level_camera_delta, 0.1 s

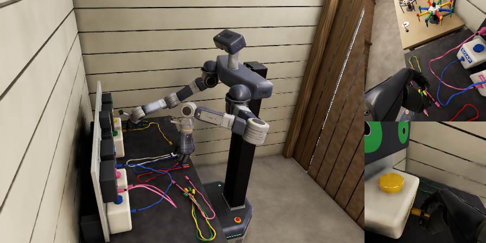R -351 950 1489, -34 94 -3, -13 -1 99, 19, tips 15 30 124, 23 64 125, 7 64 125, -10 40 66, -22 39 60. L -11 757 963, -37 89 28, -34 -41 85, 24, tips 15 -27 124, 24 -66 125, 6 -66 125, -10 -40 66, -21 -39 59. Base. Camera 1014, 1 51 86, 100 -2 0

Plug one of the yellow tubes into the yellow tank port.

R507503502499499501492t501508498i500496499m500496499r500500499l500499499 L500500500500500500500t500499500i500501500m500500500r500500500l500500499 B500500500
